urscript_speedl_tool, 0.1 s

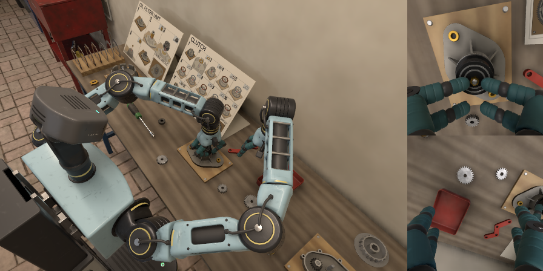R 221 670 477, 0 100 0, -88 0 48, 112, tips 19 -66 131, 19 66 131, -19 66 131, -19 -66 131. L 54 787 583, -1 100 0, 88 0 47, 13, tips 19 15 109, 19 -14 109, -19 -14 109, -19 14 109. Base. Camera 850, 4 76 65, 100 -5 0

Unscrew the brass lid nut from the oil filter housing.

speedl(in_tool([0.000, 0.000, 0.000, 0.00, 0.00, 0.00]), a=5) # right
rq_move(0) # right
set_thumb([0.000, 0.000, 0.000]) # right
set_index([0.000, 0.000, 0.000]) # right
set_middle([0.000, 0.000, 0.000]) # right
set_ring([0.000, 0.000, 0.000]) # right
speedl(in_tool([0.011, -0.043, -0.006, -0.02, 0.05, 2.25]), a=5) # left
rq_move(225) # left
set_thumb([0.000, 0.000, 0.000]) # left
set_index([0.000, 0.000, 0.000]) # left
set_middle([0.000, 0.000, 0.000]) # left
set_ring([0.000, 0.000, 0.000]) # left
set_base([0.000, 0.000, 0.00])
